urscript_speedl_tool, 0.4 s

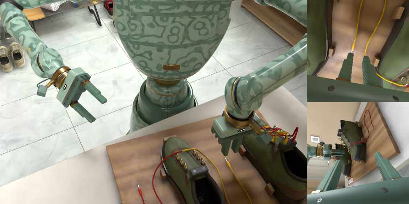R -159 716 599, 73 28 -62, -50 84 -20, 67. L 212 751 488, 1 100 -7, -94 -1 -34, 20. Base. Camera 862, 0 75 66, 100 -1 0

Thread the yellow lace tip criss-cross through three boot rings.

speedl(in_tool([0.014, -0.033, 0.042, 0.04, 0.01, 0.28]), a=5) # right
rq_move(99) # right
speedl(in_tool([0.008, -0.006, 0.034, 0.03, 0.00, 0.02]), a=5) # left
rq_move(209) # left
set_base([0.000, 0.000, 0.000])
